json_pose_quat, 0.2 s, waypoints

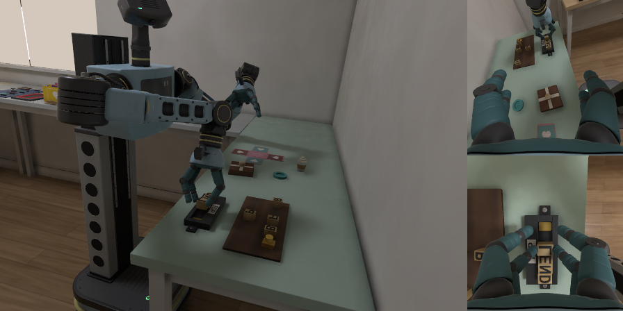R 421 -296 56, 2 -37 -93, -100 -7 0, 34, tips 19 -25 131, 19 25 131, -19 19 132, -19 -20 132. L 396 81 208, 12 -82 -56, -97 3 -26, 112, tips 19 66 131, 19 -66 131, -19 -66 131, -19 66 131. Camera 680 -917 428, -27 90 -35, 95 31 8
{"right": {"position": [0.421, -0.296, 0.056], "rotation": [0.130, 0.718, -0.670, 0.137], "gripper": 0.034, "thumb": [0.019, -0.025, 0.131], "index": [0.019, 0.025, 0.131], "middle": [-0.019, 0.019, 0.132], "ring": [-0.019, -0.020, 0.132]}, "left": {"position": [0.396, 0.081, 0.208], "rotation": [0.246, 0.572, -0.674, 0.398], "gripper": 0.112, "thumb": [0.019, 0.066, 0.131], "index": [0.019, -0.066, 0.131], "middle": [-0.019, -0.066, 0.131], "ring": [-0.019, 0.066, 0.131]}}

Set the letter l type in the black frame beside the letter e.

{"right": {"position": [0.420, -0.294, 0.048], "rotation": [0.129, 0.718, -0.670, 0.136], "middle": [-0.019, 0.004, 0.128], "ring": [-0.019, -0.005, 0.127]}, "left": {"position": [0.396, 0.082, 0.208]}}
